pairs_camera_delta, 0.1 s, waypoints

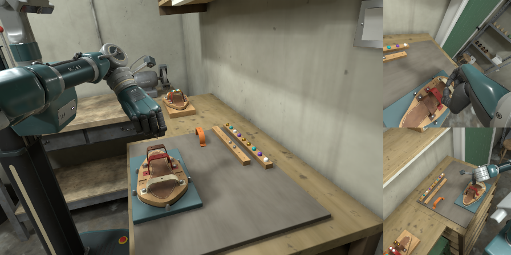R -91 23 605, 20 87 45, 63 24 -74, 1, tips 18 34 107, 19 55 108, 7 45 63, -10 43 56, -22 42 51. Base. Camera 415, -8 -91 -41

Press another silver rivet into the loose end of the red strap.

position x=-30 y=+19 z=+1 rotation rx=+1.1 ry=+4.4 rz=+1.8 grip=-1 thumb thumb_x=+0 thumb_y=+3 thumb_z=-2 index index_x=+1 index_y=-6 index_z=-3 middle middle_x=+0 middle_y=+0 middle_z=+0 ring ring_x=+0 ring_y=+0 ring_z=+1 little little_x=+1 little_y=+0 little_z=+1 | base forward=+0 left=-1 turn_left=+0.0
